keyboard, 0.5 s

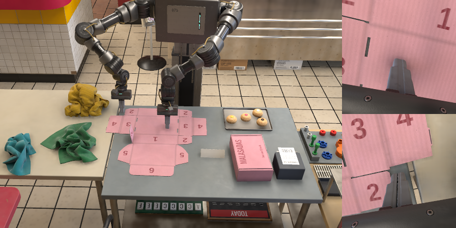R -281 1291 1669, -2 95 -31, -100 0 5, 0. L -18 1296 1533, -1 96 -27, -100 0 5, 0. Camera 2092, 0 62 78, 100 0 0

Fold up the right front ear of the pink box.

R> d10 r3 q1 l1 z5
